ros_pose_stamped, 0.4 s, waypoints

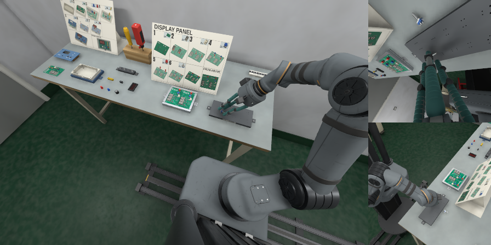R 435 121 45, -7 46 -88, 12 -88 -47, 31. Base. Camera 0 190 635, 44 16 -88, 33 -94 0
pose: {position: {x: 0.4353, y: 0.1212, z: 0.0452}, orientation: {x: -0.968, y: -0.067, z: 0.018, w: 0.240}}
gripper: {position: 0.0306}
base: {forward: 0.0000, left: 0.0000, turn_left: 0.000}

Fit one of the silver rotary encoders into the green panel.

pose: {position: {x: 0.4371, y: 0.1086, z: 0.0451}, orientation: {x: -0.889, y: -0.051, z: 0.026, w: 0.454}}
base: {forward: 0.0000, left: 0.0001, turn_left: 0.000}
